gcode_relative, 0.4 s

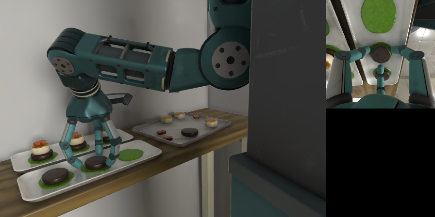R 284 216 29, 0 0 -100, -95 30 0, 60, tips 0 -37 153, 33 19 153, -34 20 153. Base. Camera -237 245 255, 91 -35 -24, -37 -93 -5

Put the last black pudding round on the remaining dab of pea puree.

G91 G1 X13.1 Y-41.3 Z18.5 A-0.2 B0.0 C-7.0 S64.9
M100 (middle) 1.5 -0.1 0.0
